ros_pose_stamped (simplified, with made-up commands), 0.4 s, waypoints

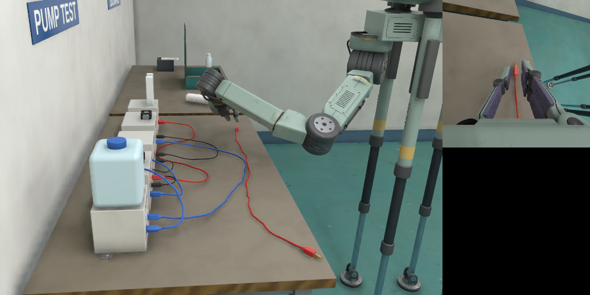R 670 -29 65, -27 -72 -64, -95 8 31, 20. Base. Camera 668 1424 512, 2 -93 -36, -100 -3 2
pose: {position: {x: 0.6698, y: -0.0288, z: 0.0652}, orientation: {x: 0.657, y: -0.623, z: 0.164, w: 0.393}}
gripper: {position: 0.0199}
base: {forward: 0.0000, left: 0.0000, turn_left: 0.000}

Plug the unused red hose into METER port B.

pose: {position: {x: 0.6550, y: -0.0430, z: 0.0253}, orientation: {x: 0.657, y: -0.622, z: 0.164, w: 0.393}}
base: {forward: 0.0002, left: 0.0000, turn_left: 0.000}
